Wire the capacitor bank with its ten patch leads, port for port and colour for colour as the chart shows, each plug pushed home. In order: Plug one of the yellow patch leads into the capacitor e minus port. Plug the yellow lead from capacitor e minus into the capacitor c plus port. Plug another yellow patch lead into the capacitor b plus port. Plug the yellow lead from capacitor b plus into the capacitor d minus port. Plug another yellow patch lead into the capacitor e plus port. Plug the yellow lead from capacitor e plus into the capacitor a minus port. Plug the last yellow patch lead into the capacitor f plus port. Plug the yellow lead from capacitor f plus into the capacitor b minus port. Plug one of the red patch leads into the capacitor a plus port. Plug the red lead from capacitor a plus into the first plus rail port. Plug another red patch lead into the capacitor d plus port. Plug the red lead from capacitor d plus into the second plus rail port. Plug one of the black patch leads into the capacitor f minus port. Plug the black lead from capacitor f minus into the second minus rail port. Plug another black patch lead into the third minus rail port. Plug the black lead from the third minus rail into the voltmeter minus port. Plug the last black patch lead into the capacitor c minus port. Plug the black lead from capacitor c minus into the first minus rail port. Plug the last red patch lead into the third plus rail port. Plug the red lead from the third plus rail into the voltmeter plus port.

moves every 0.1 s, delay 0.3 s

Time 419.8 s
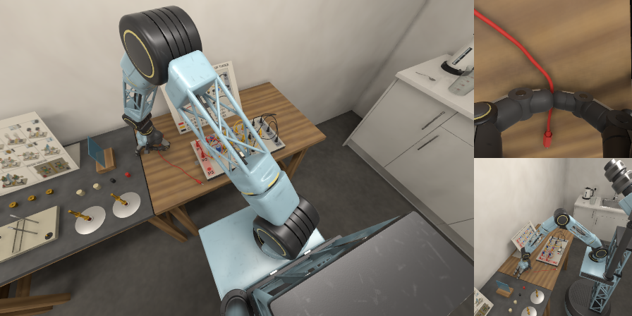C555 R392690397492599513400492496000t500489659i530603672m500507662r470603674e463536344

Rt500488501i500515488m500515500r500508493
R500500501t500492500i500513490m500510501r500506495
Rt500497500i500505495m500503501
Ri500505496
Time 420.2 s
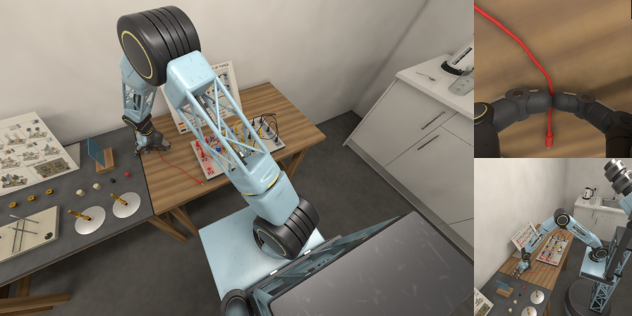C555 R392690396492599514400493496004t500485657i530612667m500511659r470619662e463536343

R500498501i500505496
R500495504i500503497
R499495510500501500500i500503497
R499497518501502500500
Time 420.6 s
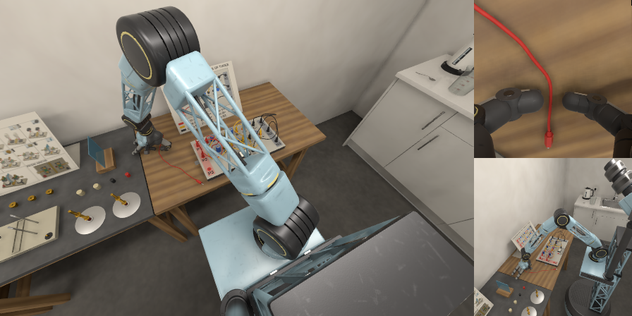C555 R392690396493599514400493496020t500477657i530620661m500520660r470625657e462536343

R499499524501502500500
R498500526502502500500
R498501524502502500500
R498502520502502500500
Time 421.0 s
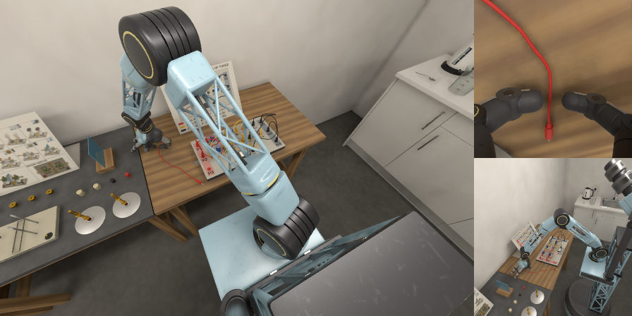C555 R392689401493599515400493498020t500477658i530624658m500520660r470625657e463537344

R499505515501502501500
R500508507
R501507502
hold
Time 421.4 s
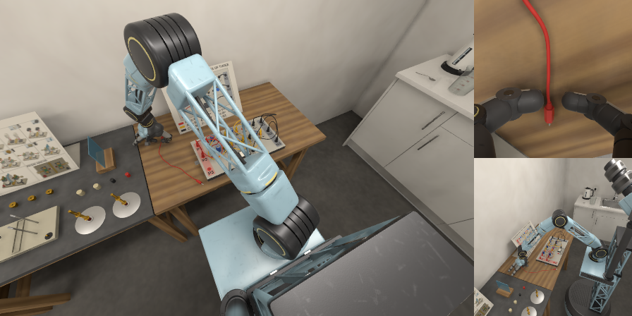C555 R391689410494598517400493500020t500477658i530624657m500520660r470625657e462540348

R500502500
hold
Rt500499502
Rt500502501m500496500
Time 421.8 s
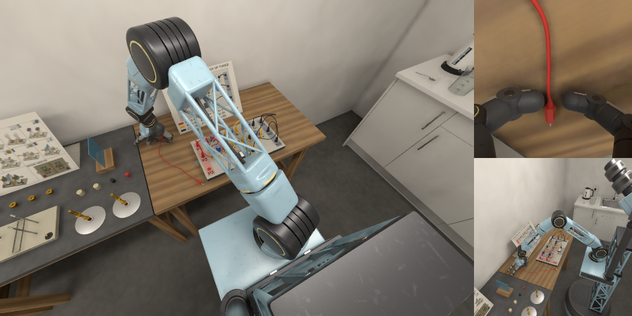C555 R391691412493598517400493501019t500478657i530624657m500520660r470625657e461542349

Rt500504501m500495500
Rm500495500
Rt500504501m500495500
Rt500503501m500495500
Rt500503501m500495500
